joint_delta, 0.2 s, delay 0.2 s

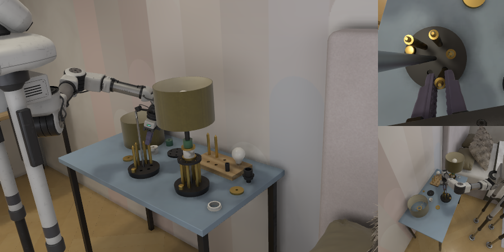R joints -48 101 106 102 -95 -91 6, 707 55 149, -16 28 -94, 86 52 1, 13. Torso joints 668. Base. Camera -259 -1215 802, 65 67 -35, 69 -72 -8

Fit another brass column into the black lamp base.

R502494503493501500506487 B500500500
